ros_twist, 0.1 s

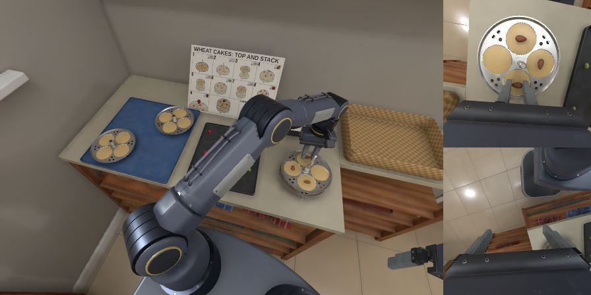R 243 -316 266, 0 0 -100, 0 100 0, 110. L 571 -66 88, -17 -5 -98, -28 96 0, 24. Base. Head 27 54. Camera 38 32 739, 52 27 -81, 45 -89 0

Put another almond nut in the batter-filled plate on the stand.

right_twist: {linear: {x: 0.000, y: 0.000, z: 0.000}, angular: {x: 0.00, y: 0.00, z: 0.00}}
right_gripper: {position: 0.110}
left_twist: {linear: {x: 0.000, y: 0.000, z: 0.000}, angular: {x: 0.00, y: 0.00, z: 0.00}}
left_gripper: {position: 0.020}
cmd_vel: {linear: {x: 0.000, y: 0.000}, angular: {z: 0.00}}
head: {pan: 0.00, tilt: 0.00}
